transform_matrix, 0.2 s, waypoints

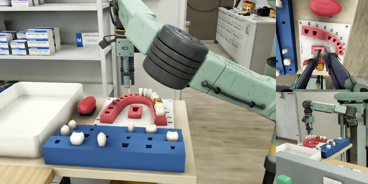R 597 -283 115, 0 0 -100, -20 -98 0, 16. Base. Camera 684 502 402, -14 -91 -38, -99 16 -1
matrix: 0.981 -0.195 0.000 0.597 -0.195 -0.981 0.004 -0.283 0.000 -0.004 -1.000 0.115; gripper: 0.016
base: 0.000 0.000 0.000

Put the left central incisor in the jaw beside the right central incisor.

matrix: 0.983 -0.184 0.003 0.577 -0.184 -0.983 0.000 -0.326 0.003 -0.001 -1.000 0.105; gripper: 0.009
